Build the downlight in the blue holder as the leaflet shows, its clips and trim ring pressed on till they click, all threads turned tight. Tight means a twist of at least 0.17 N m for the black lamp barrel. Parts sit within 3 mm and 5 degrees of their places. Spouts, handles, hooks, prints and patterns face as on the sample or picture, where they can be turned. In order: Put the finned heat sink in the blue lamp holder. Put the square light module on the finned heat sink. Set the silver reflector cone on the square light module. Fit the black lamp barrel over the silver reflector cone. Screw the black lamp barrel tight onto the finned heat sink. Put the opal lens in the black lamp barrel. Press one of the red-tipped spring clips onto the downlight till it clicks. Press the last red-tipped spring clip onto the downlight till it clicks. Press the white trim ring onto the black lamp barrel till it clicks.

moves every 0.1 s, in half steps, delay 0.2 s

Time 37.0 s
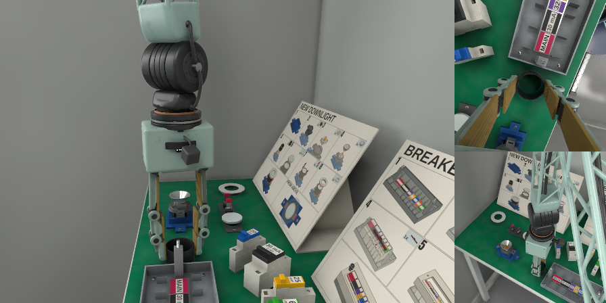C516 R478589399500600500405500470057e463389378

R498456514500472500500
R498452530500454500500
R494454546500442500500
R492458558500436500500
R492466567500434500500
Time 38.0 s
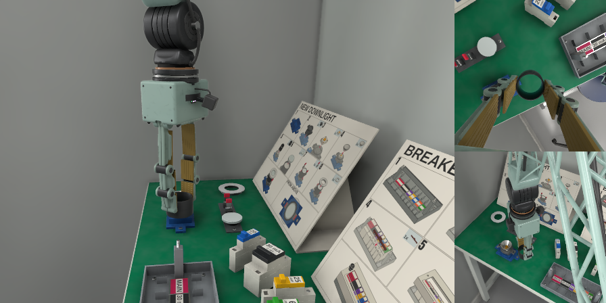C516 R475571420500600499460499408057e449380376

R492494567503440501500
R493500560503448501500
R493508547503468501500
R496512531504486500500
R498510514
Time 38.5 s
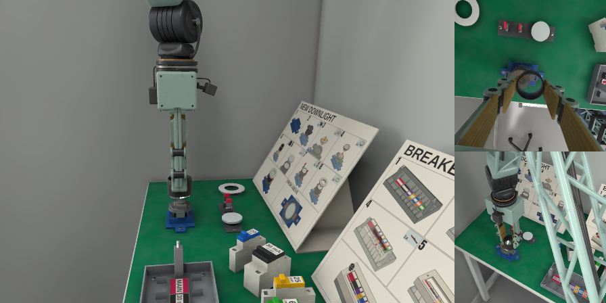C516 R473568438500600498516498401057e445384384

hold
hold
hold
R500500500
R500504500
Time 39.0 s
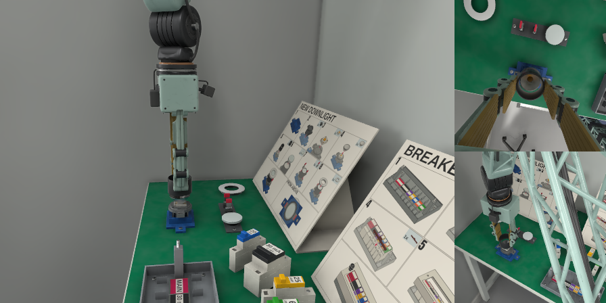C516 R472570443500600500523500403057e444386386

R500510500
R500512500
R500510500
R500510500
R500510500
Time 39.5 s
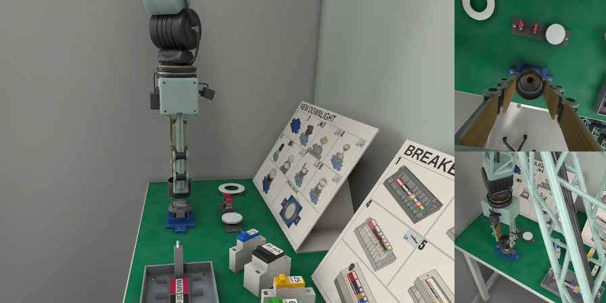C516 R472572443500600500523500403057e445387387

R500512500
R500510500
R500512500
R500510500
R500512500
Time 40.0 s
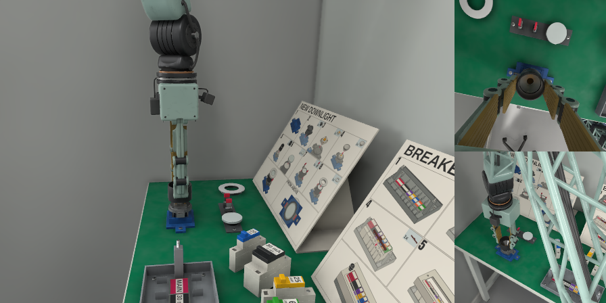C516 R472574443500600500522500403057e446389388

R500512500
R500510500
R500508500
R500508500
hold
